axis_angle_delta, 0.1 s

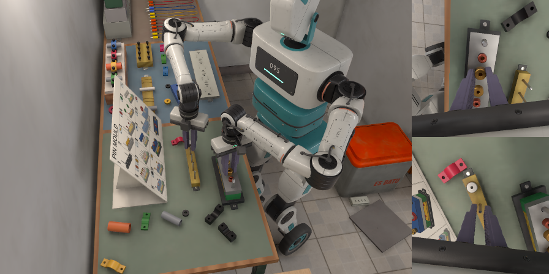R 451 -80 73, 1 0 -100, -57 82 0, 16. L 407 104 89, 0 0 -100, 98 -18 0, 23. Base. Camera 933 717 1110, -39 -56 -73, -82 57 0

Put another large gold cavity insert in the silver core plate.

right position: 0.0 0.0 0.0; rotation: -0.12 0.98 0.12 0.2
left position: 0.0 0.0 -0.3; rotation: 0.23 0.97 -0.02 0.1; gripper: 0.0
base: 0.0 0.0 0.0
